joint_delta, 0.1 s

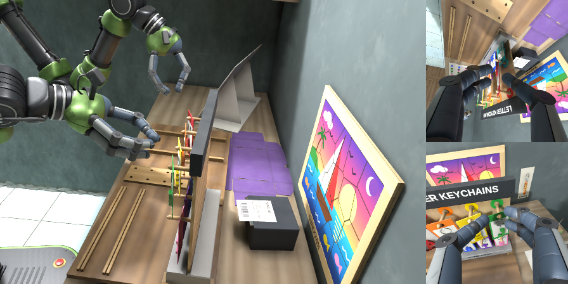R joints 28 2 145 49 -83 78, 542 -351 321, 89 -31 -34, -33 -94 0, 22, tips 0 -20 145, 12 19 147, -12 19 146. L joints -25 33 117 -6 -97 -138, 592 -56 308, 18 -48 -86, 98 20 10, 15, tips 0 16 145, 12 -16 147, -12 -15 147. Torso joints 585. Base. Camera 565 -845 614, 16 85 -50, 99 -13 9

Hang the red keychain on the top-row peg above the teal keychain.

R501500499502500499499t500500500i500500500m500500500 L569458589556452464500t500500500i500500500m500500500 B500500500
